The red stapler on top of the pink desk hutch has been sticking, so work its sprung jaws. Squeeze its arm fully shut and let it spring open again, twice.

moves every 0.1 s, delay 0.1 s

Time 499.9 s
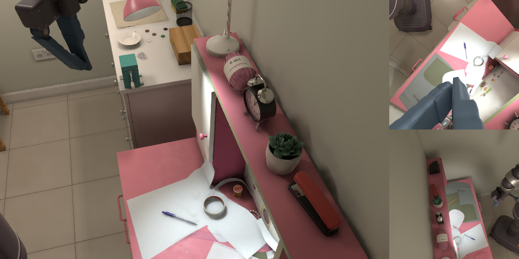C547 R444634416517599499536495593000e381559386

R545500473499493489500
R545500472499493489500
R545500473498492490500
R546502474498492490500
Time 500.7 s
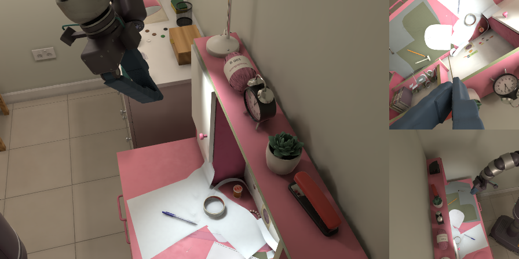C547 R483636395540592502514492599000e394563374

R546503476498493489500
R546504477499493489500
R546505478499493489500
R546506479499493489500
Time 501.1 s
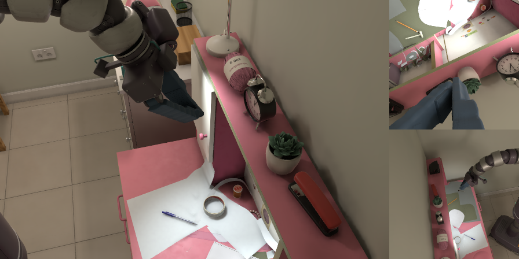C547 R506639383553585506500492600000e407570365

R546507479498493489500
R547507480499493489500
R547510483499493489500
R547512485499493489500
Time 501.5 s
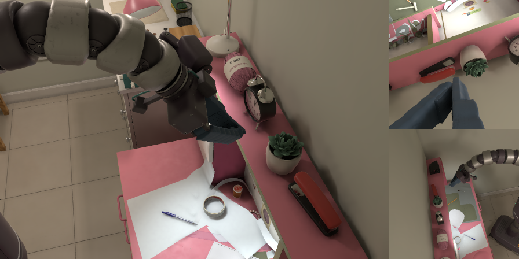C547 R525643376561578511490495599000e416577360

R544515489499494489500
R540516492499495490500
R531514497499496492500e519528500
R521513499499497493500e514523500
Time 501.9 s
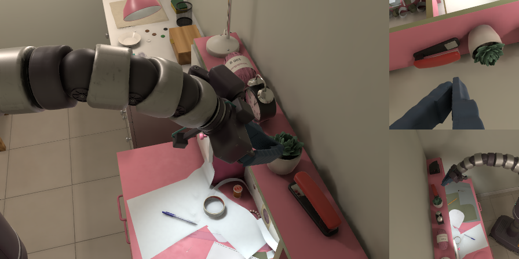C547 R545651371569570516479498598000e431593357

R511507501499498495500
R503502501
hold
hold
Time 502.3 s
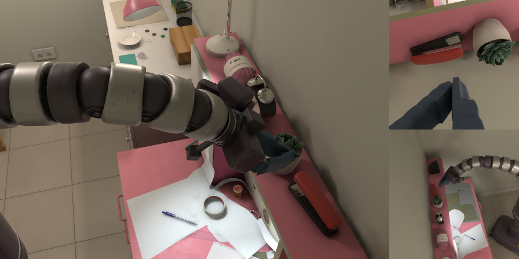C547 R549653371572567517477500597000e432596357

hold
hold
hold
R496497500
hold
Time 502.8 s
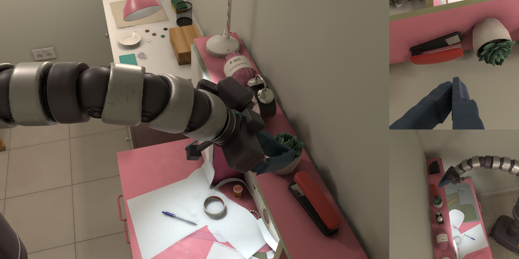C547 R549653372572567517477500597000e432596357

R497497500
hold
hold
R508503501
R518509502
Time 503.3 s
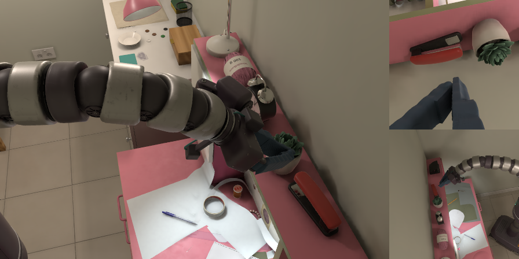C547 R549653372572567517477500597000e434597358

R526517503
R527518503
R523520503
R517520502501500498500
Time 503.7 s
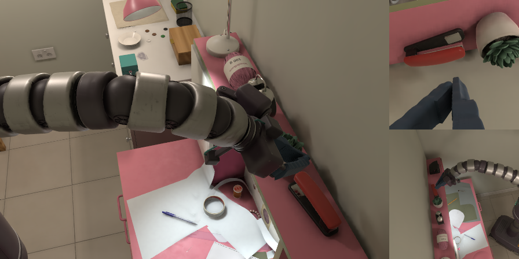C547 R560661374571568517476500597000e446611365

R509520500e510522502
R503515499
R500513501
R499512500
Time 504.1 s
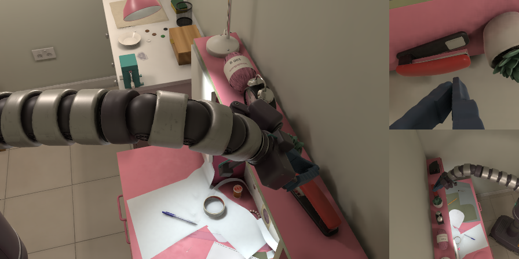C547 R565669374572567518476499597000e449617365

R498512500
R496512501
R497512501
R497513500
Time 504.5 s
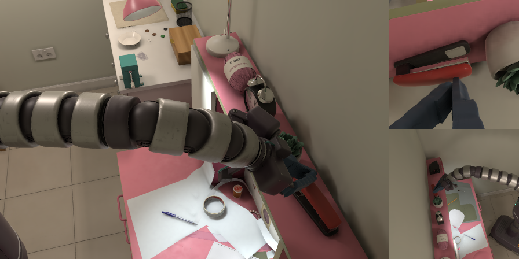C547 R565674375573566518476499597000e448618365

R497514500
R497514500
hold
R498510499
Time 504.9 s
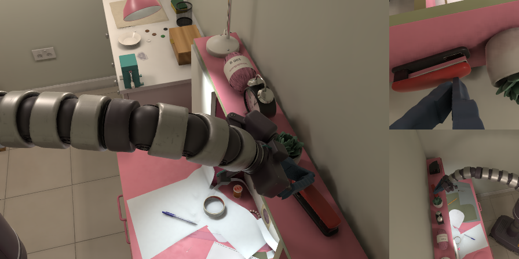C547 R564677375574565518476499597000e448618364

hold
hold
R498511499
R498512499
hold
R498513499
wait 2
R498506498
R499500498
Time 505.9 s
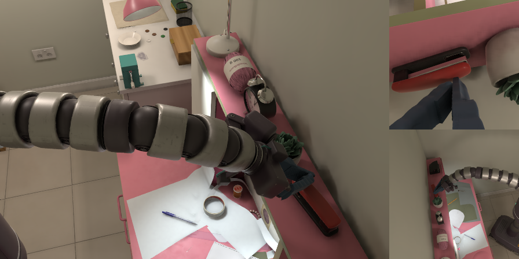C547 R564677375574565518476499597000e448618364

R499492497
R499488497e503502504
R498486497
R498486499
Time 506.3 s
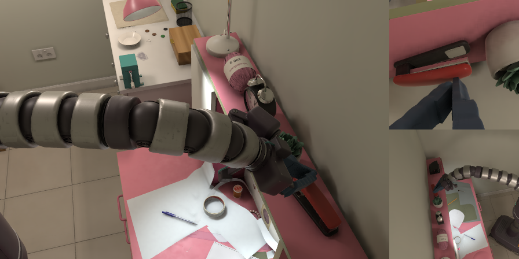C547 R565672374572567518476499597000e449617365

R497490499
R498496499
R498503499
R498509500
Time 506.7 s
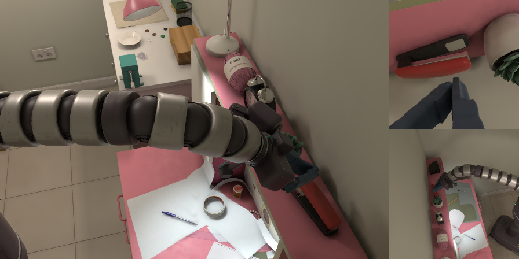C547 R565670374572567518476499597000e449617365

R497512501
R497513501
R497514501
R497515501
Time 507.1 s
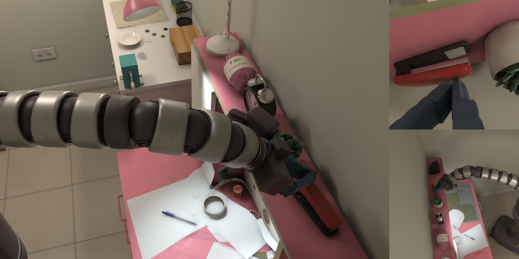C547 R564675375573566518476499597000e448617364

R498516500
R498514499
hold
R499513499
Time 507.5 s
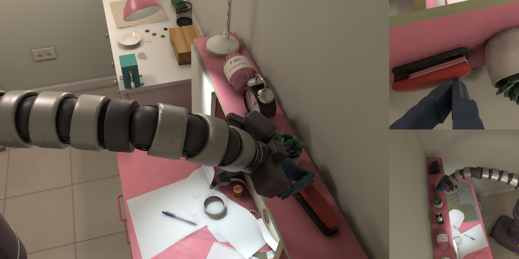C547 R564677375574565518476499597000e448618364

hold
hold
R499507499
R499500498
R499493497e502503504
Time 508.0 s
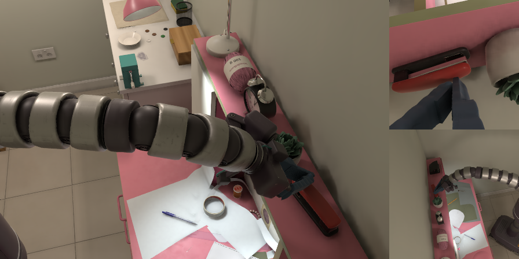C547 R564676375573566518476499597000e448617364

R499489498
R499484498
R498478498
R494473498
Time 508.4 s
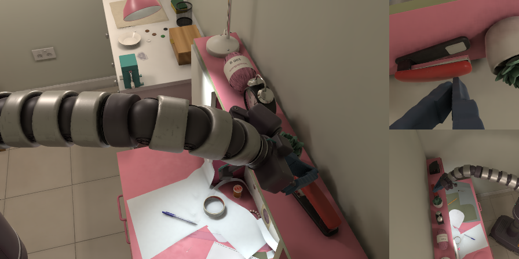C547 R565671374572567518476499597000e449617365

R489469496500500499540
R479466494500500499540
R470467493500500500540e474470491
R466474492500500501540e472474489
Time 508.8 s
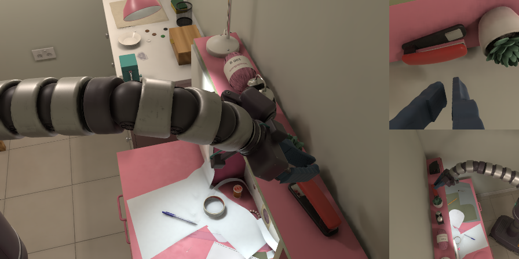C547 R557656372573566518476500597032e440604362

R466482491500500501540e472477483
R467486491500500501540
R467486491500500502540
R471488493500500502530
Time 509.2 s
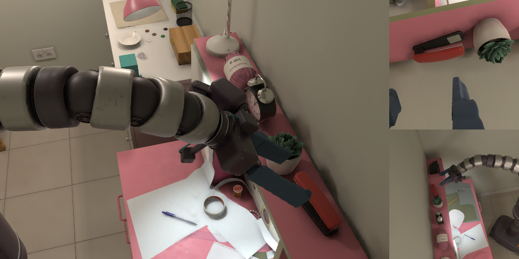C547 R543649369573566518477500597105e426593352

R477491494500500501500
R485496496
hold
R497499499
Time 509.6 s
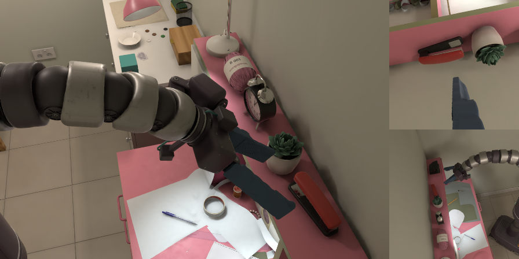C547 R537647367573566518477500597115e420589347

hold
hold
R498498500
hold
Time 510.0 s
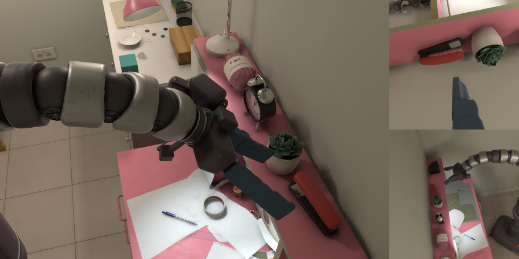C547 R537647367572567518477500597115e421589347

R498498499
hold
hold
hold
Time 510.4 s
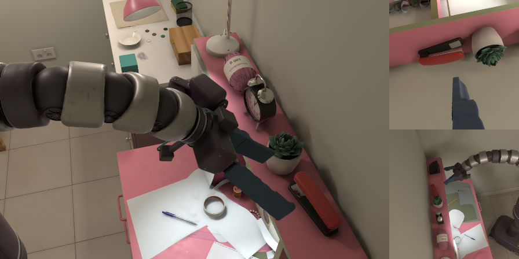C547 R537647367572567518477499597115e421589347

done
